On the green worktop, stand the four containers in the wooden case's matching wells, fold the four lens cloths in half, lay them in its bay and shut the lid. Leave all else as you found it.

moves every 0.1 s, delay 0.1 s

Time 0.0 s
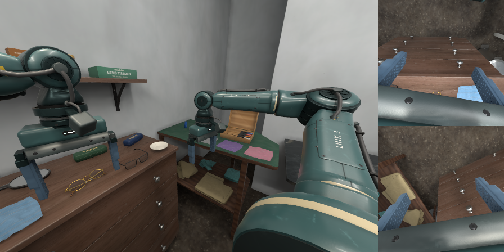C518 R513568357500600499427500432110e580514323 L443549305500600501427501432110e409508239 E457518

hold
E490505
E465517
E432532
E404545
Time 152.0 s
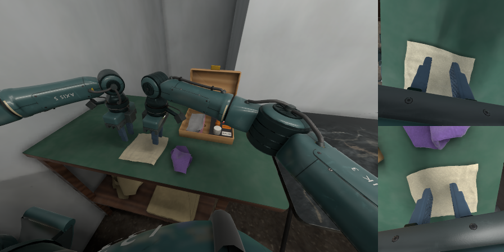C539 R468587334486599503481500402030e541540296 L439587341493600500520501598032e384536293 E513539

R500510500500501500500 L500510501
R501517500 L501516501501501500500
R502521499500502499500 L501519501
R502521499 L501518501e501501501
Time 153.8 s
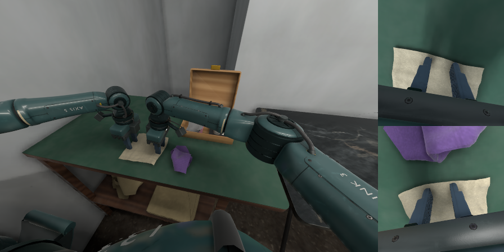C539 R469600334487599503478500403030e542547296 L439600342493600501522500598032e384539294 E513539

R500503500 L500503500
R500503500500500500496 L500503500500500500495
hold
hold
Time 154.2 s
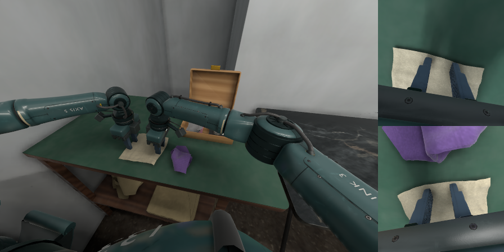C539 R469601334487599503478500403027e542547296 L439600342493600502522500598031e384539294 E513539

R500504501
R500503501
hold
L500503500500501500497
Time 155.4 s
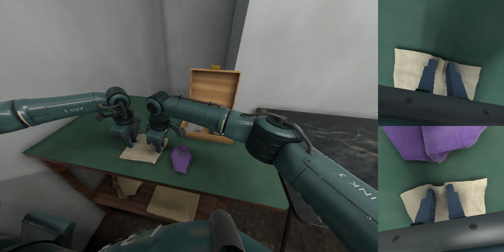C539 R469601334486599503478500403018e542547296 L439600342493600502522499598018e384539294 E513539

hold
R500503501500500500497 L499504499499500500495
hold
L500503499
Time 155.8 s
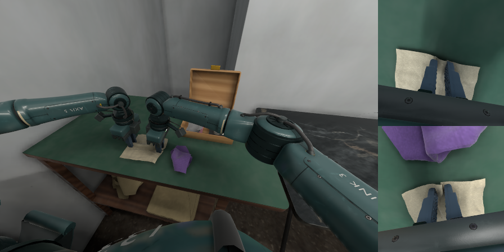C539 R469601334486599503478500402013e542547296 L439600342494600502522499598014e384539294 E513539

hold
R500503500500500500496 L500503500500500500496
hold
L499504499499500501497
R500503500500501500497
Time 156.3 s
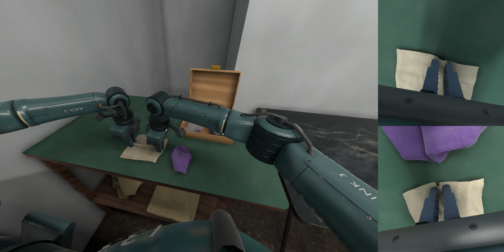C539 R469601334486599503478500402009e542547296 L439600342494600502522499598010e384539294 E513539

L499503500
R500504501 L499503499500500500500
R500504501499500500497 L499503499500500500497
R500503501
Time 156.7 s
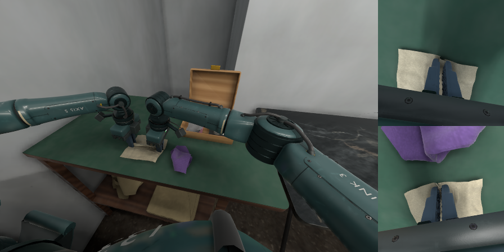C539 R469601334486599504477500403005e542547296 L439600342493600502522499598007e384539294 E513539

L499504500
hold
L499503500
R500504500500500500504 L499503500499500500504
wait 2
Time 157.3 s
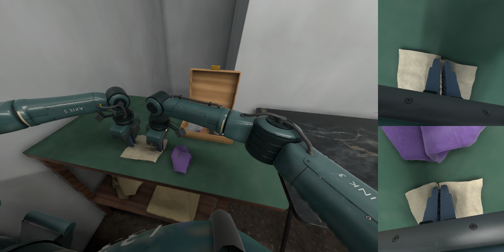C539 R469601334486599503477500403002e542547296 L439600342493600502522500598006e384539294 E513539

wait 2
R500497500 L500496500500500501500
R501489500500500499500 L500488501
R501476500 L501476502500501501500
R502468500 L502468502500502500500
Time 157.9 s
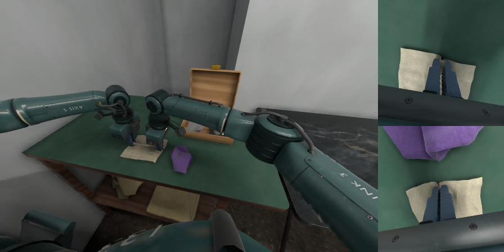C539 R469599334487599503477500403002e542546296 L439598342493600502522500598005e384538294 E513539

R502466500500502500500 L503466502500502500500
R502468500499503501500 L504468503500503501500
R504474501499506501500 L506474507500506501500
R506482502499509501500 L509482511501509501500
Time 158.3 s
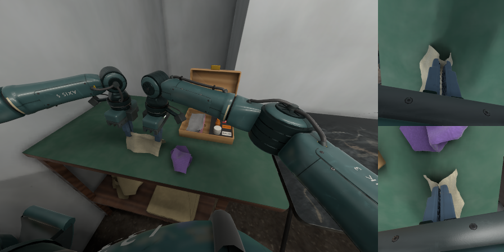C539 R469585334486599503475500403002e543539296 L440584343492600502525500597005e385535295 E513539

R507488502499512502500e507492502 L512489514502511502500
R507493502498513502500e509494501 L513493516502513502500
R507495502498514502500 L514495517502515502500
R507496502498515503500 L515496517503515502500
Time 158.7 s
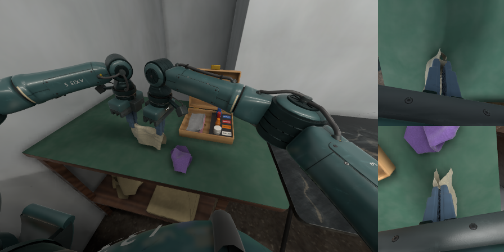C539 R472579335485599504459497409002e546536296 L445578348491599505541499591006e390532300 E513539

R507496503499516503500 L516496517503515501500e514493511
R507496504499516503500 L516496517503515501500
R506495503499515503500 L516496517503515501500
R506496504499515503500 L517496516503515501500
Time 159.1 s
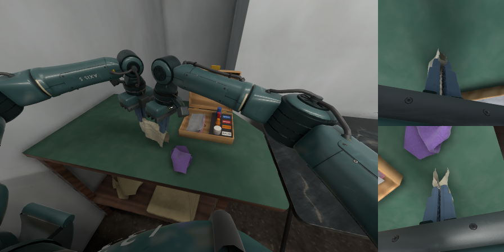C539 R475577336482598506440493421002e550536297 L452576355490599511560497580006e396530305 E513539

R506496504500515503500 L517496516503515501500
R505495504500515503500 L517496516503515501500
R505495505500515503500 L518496515503515500500
R504496506500515503500 L518496514504515500500
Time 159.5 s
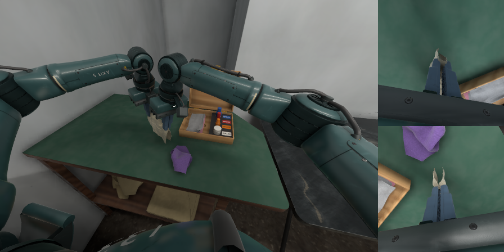C539 R478575338479597510424490436002e554536297 L459574362492598518577495564005e403529310 E513539

R504496506500515503500 L517496514504514500500
R504496506500515503500 L518496515503514500500
R504497509500515503500 L519497516503515500500
R504498511501515503500e503496500 L519498517503515500500
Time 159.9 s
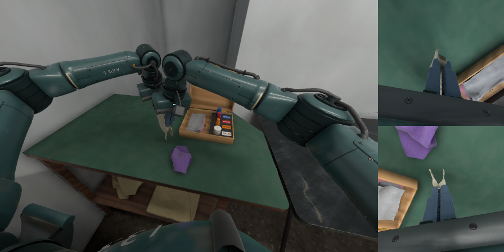C539 R480573340477596514412486455002e557536297 L467572369496597524589493545005e408528313 E513539

R505499514501516503500 L519500519504515500500
R505500515501516502500 L520500520504515499500
R504501516501515502500 L520501520503514499500
R503501517501515502500 L520501520503514499500
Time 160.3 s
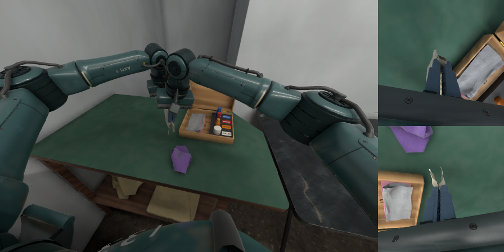C539 R482572346478595521404483477002e558535297 L475571377502596529597491524005e415529316 E513539

R504500518502515502500 L520501519504515499500
R504500518502515502500 L519500519504515499500
R503500515502513502500 L517501516503512499500
R502501512501511502500 L514501513502510499500
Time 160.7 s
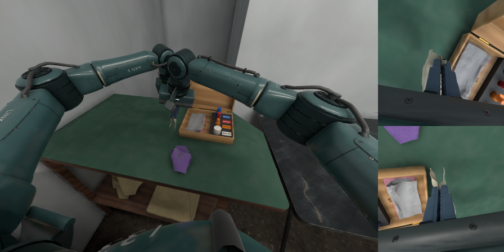C539 R483572354480594528402480498002e556534297 L484572385510594532599489501004e422530319 E513539

R502501509501507501500 L510500509502507499504
R501500506500504501500 L506500506502505500500
R501500502500502500500 L503500503501502500500
R500500500500501500500 L501500501
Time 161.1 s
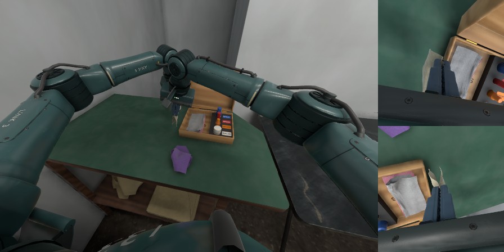C539 R484573358482593531403478510002e554535297 L488572389514593533599489490002e426531320 E513539

hold
hold
hold
hold
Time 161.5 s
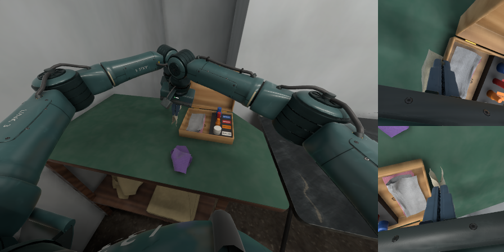C539 R484573358482593531403478510002e554534297 L489572389515593533599488489002e427531320 E513539

hold
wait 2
R500500502500501500500 L501500503501501500500
R500501506500503501500 L503500506501503499500
R501503510501505501500 L505503510501505499500
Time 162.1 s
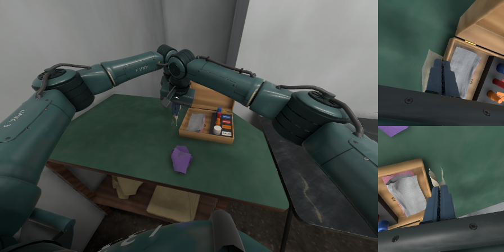C539 R484573359482593532403478511002e554534297 L489572390515593533599488488002e427531320 E513539

R501505513501506501500 L507506513502506500500
R502507512501506501500 L507508512502505500500
R502509509501505501500 L507509509502504500500
R504511505 L507510504
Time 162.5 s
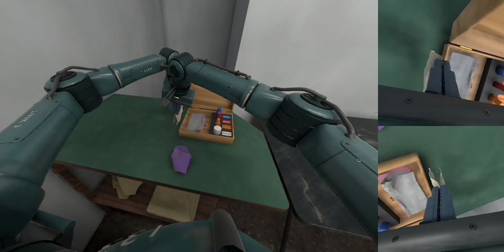C539 R485575364483592534405476519002e551535297 L492574395518592534597488481002e431533321 E513539

R507512501500501500500e507503501 L508511501501501500500
R510510499 L511511499
R513509497 L513510498
R514509496 L513509497
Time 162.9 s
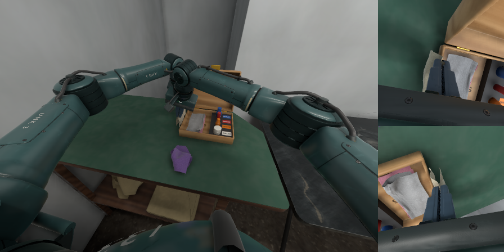C539 R488580364484592535405476520002e554537297 L496579395519592534597488479002e433535322 E513539

R514509497 L514509497
R513509497 L514509497
R514509497 L513509497
R514510497 L513509497
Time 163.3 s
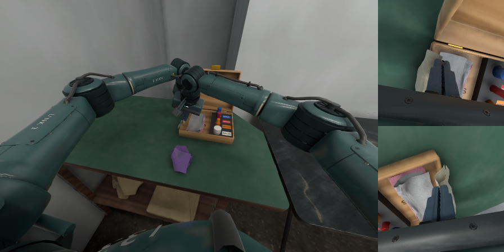C539 R494584363484592535405476520002e561540297 L502583393519592534597488479002e437536322 E513539

R513510497 L513510498
R513509497 L513510497
R513509497 L513509497
R513509497 L513509497
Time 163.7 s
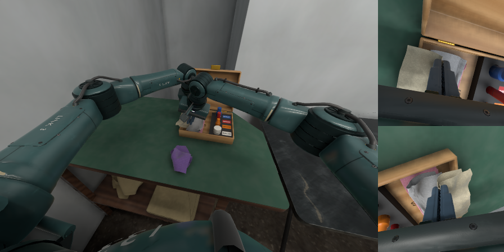C539 R500588361484592535405476520002e567542296 L507587392518592534597488479002e441538322 E513539

R513509497 L514509497
R514508497 L514508498
R514507497e515501496 L514507497
R513506497 L512506497
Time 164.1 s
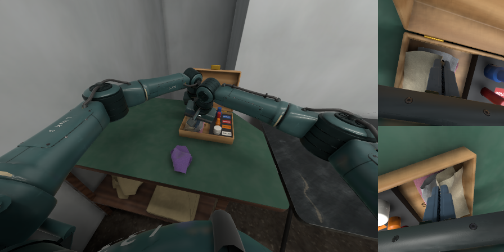C539 R506591360484592535405476520002e573545295 L513590391518592534597488479002e446540322 E513539

R510505498 L510505498
R507504498 L507504499
R505502499 L505502499
hold
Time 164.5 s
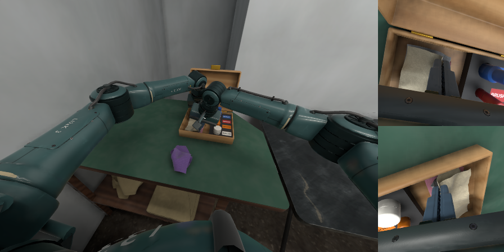C539 R510593359484592535405476520002e578545294 L517592390518592534597488479002e450541322 E513539

hold
R500500500
hold
L501500500
R502501499 L503501500500500499500
R505502499501501499500 L505502499
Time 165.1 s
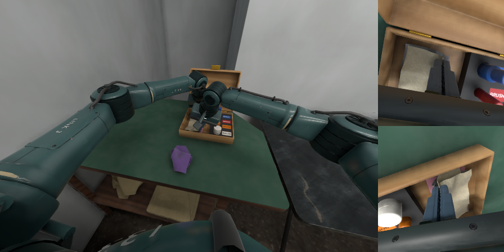C539 R510593359484592535405476520002e578546294 L518592390518592534597488479002e450541322 E513539

R507502499 L506502499
R506500498500500500500 L506501499
R504500499 L504500499
hold
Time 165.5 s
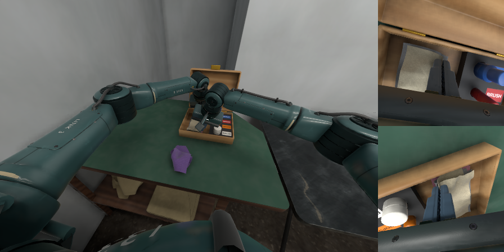C539 R512594359485592536405476521002e580546293 L520593390519592534597487479002e452542322 E513539

R500500500
hold
R500500500500500500510 L501500500500500500510
R501500500500500500507 L502500500500500500507
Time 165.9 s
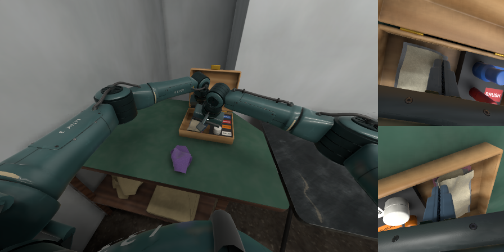C539 R513594359484592535405476521002e581546293 L520593389519592534597487479003e452542322 E513539

R503499499500500500512 L503500500500501500511
R505499499 L504500499
R506500499 L506500499
R505499499 L506499499
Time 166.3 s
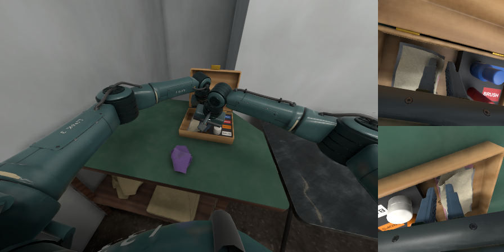C539 R514594358484592535405476521017e582546293 L522593389520592534597487478017e453542322 E513539

R504498499 L505498499
R504496499 L504496499
R505495499 L504495499
R503492499 L503491499
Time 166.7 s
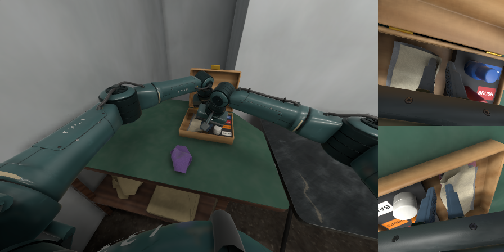C539 R516593358484592535405476521017e584546292 L524592389520592534597488478017e455541322 E513539

R500489500 L501488500
R498487499 L498487500499500500500
R496487498499500499503 L497487500499500500503
R494482496 L495482501498500501500
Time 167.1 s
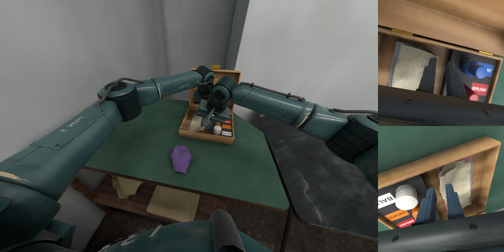C539 R516588357485592535405476521017e584544292 L524587389520592533597487478018e456539322 E513539

R491477494498500498500 L492478500498500501500
R489477492498500498500e490481503 L490477498498500501500
R486479490498499498500e489483503 L488479496497500501500
R485482488497499498500 L486481493496500501500
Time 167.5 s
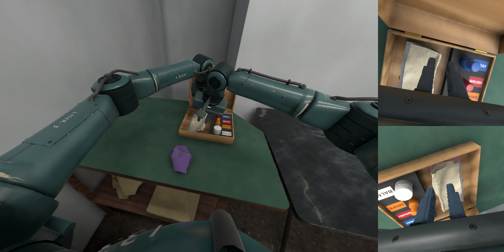C539 R512579355487593533404479521020e581538293 L520578388518593531597488479020e455534322 E513539

R483484487496499498500 L484484490497501502500
R485487488497500498500 L485488490497501502500
R487490489498500498500 L488490491497500501500
R491493492498500499500 L492493493498500501500
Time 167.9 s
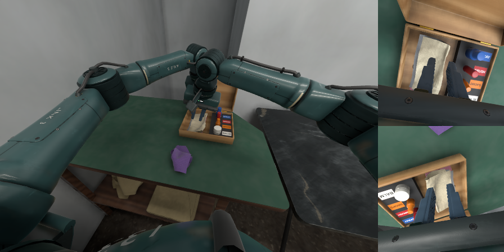C539 R506572349490595529404483521020e575533294 L514571384517595526597489478020e449531322 E513539

R494496495 L494496496
hold
hold
L500500500
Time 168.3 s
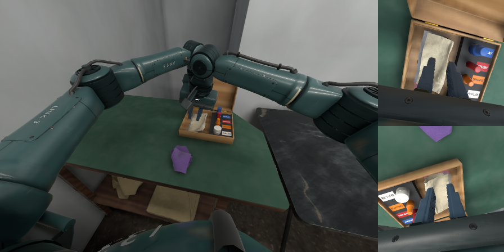C539 R503571347490596527404484521020e573532295 L512570383516596525597489479020e446530322 E513539

R500500500
R500500499 L499500499499500500500
R498500493499500499500 L496500492498498500500e494494500
R495501485 L493500483498497501500e484496499
R492501475499499498500 L487501472497495501500e475498499
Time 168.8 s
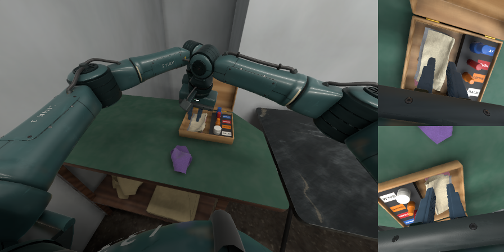C539 R503571345491596526404485522020e572532295 L511570380515596524597489480020e445529321 E513539

R491503468498499497500 L483502463495492501500
R489504464497500497500 L481502459494491502500
R488505463497500497500 L481503457493492502500
R489509464497500497500e495499501 L482506459493492501500
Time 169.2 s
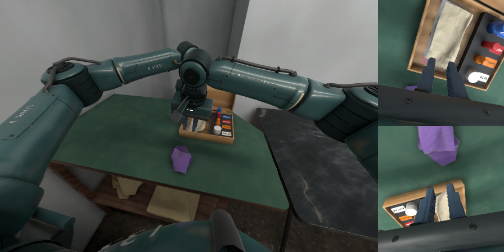C539 R498572331494597524403489521020e572531295 L504571364511598518599491492020e433528321 E513539

R490514465497500497500e495501501 L483510460492491501500
R491517468497499498500e493506502 L485517461491490502500
R492518472497499498500e494508502 L487521464492490502500
R494518477497500498500e493508502 L488521469492492502500
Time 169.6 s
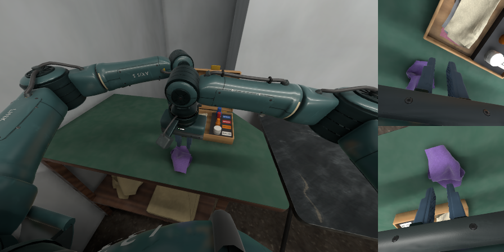C539 R494578317498598520402494521020e570532295 L497576348507599509599492506020e423530319 E513539

R495516481497500498500e493508502 L490518474493493501500
R496512487e497505501 L494513482495495501500
R498508491498500500500 L496509489497497501500
R499504495 L498505495
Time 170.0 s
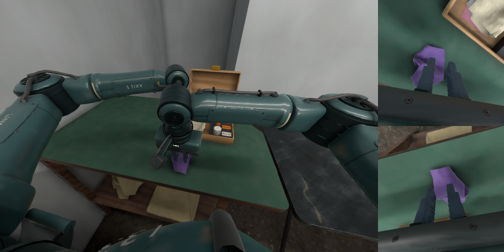C539 R492585310500599517402497521020e568535296 L493583338505600501599495516020e418533318 E513539

hold
hold
hold
R500504501499500500500 L500503500
R500508500498500500500 L501508499499500500500
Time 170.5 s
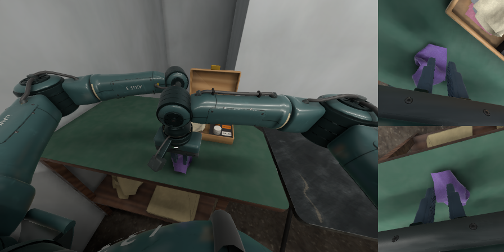C539 R492585309500599515402497521020e567536296 L493584337505600500598495517020e418533318 E513539

R500513500496500500500 L501514499498500501500
R499517500494500500500 L501517499498500501500
R499520500493500500500 L501519499498500501500
R500519500493500500500 L501519499498500502500
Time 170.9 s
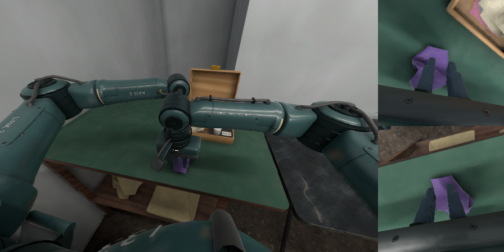C539 R492591309500600508402498521020e567539296 L493590337504600498599497517020e419536318 E513539

R500516500494500500500 L500517499498500502500
R500513500496500500503 L500513499498500501503
R499509499497500500500 L500509499
R500506500 L501506499
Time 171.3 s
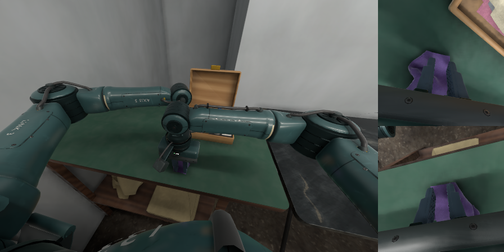C539 R492598309500600501402500521023e566544296 L493597336501600495599500517023e420539319 E513539

R500503500499500500500
L500501500
hold
hold
hold
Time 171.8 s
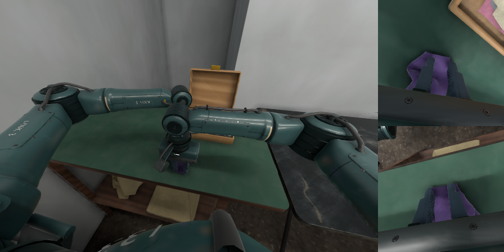C539 R492599309500600499402500521023e566546296 L494598336501600495599499517023e420540319 E513539

hold
R500501500 L500501500
R500502500 L500502500
R500503500 L500503500
R500503500 L500503500
R500503500 L500503500
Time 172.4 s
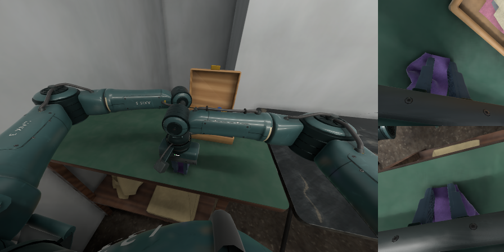C539 R492600309500600499402500521023e566546296 L494599336502600495599499517023e420540319 E513539

R500502500 L500503499
R500502500 L500503499
R500503500500500500497 L500503500500500500497
R500503500500500500495 L500504500500500500505
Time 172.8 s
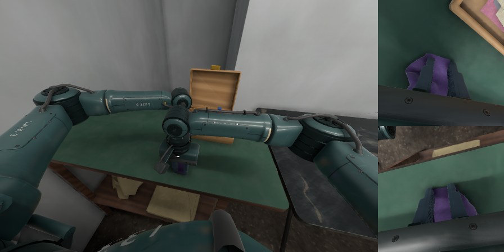C539 R492601309500600499402500521023e566547296 L494600336501600495599499517023e420541319 E513539

R500503500
hold
L500503500
R501503500500500500497 L500503500499500500506
hold
